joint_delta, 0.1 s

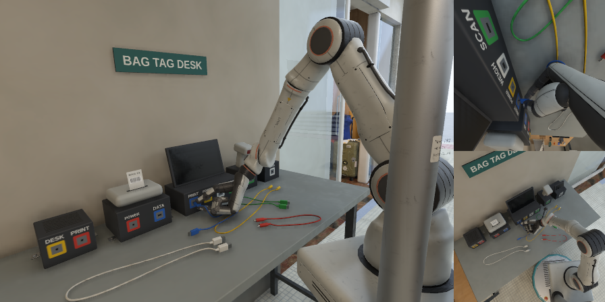R joints -18 25 120 62 48 51, 546 363 897, 23 96 -16, -18 -12 -98, 0, tips 20 56 176, 24 79 178, 9 64 88, -14 62 79, -32 60 72. Torso joints 499. Base. Camera -303 465 1268, 95 -23 -20, -25 -97 -5

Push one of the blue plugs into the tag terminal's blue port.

R493499481451501578500t507545477i509454474m500500499r500500500l501500500 B500500500
